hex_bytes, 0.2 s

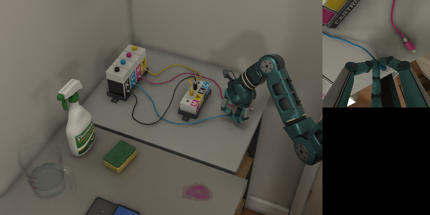R 222 1072 1039, -6 100 2, 100 6 -6, 6, tips 0 -6 150, 15 9 153, -8 5 150. Base. Camera 1960, -2 70 71, 100 2 0

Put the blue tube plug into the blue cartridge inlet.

85179E60397A8677D4FFB800800800800800800800800800800800800
